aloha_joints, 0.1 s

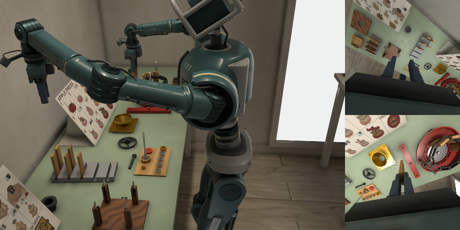R joints 106 75 -111 80 -85 85 17, 450 -518 277, 1 1 -100, -22 -98 -1, 9. L joints 115 28 -95 58 -75 107 52, 559 221 495, 1 0 -100, 34 -94 0, 34. Torso joints 493. Base. Camera 36 1120 973, 12 -86 -51, -99 -11 -4
[2.013, 0.484, -1.655, 1.020, -1.303, 1.875, 0.905, 0.31, 1.852, 1.304, -1.940, 1.400, -1.475, 1.477, 0.301, 0.08, 0.493, 0.000, 0.000, 0.000]

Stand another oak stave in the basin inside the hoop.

[2.013, 0.484, -1.655, 1.020, -1.303, 1.875, 0.905, 0.31, 1.843, 1.321, -1.916, 1.222, -1.483, 1.507, 0.293, 0.00, 0.493, 0.000, 0.000, 0.000]
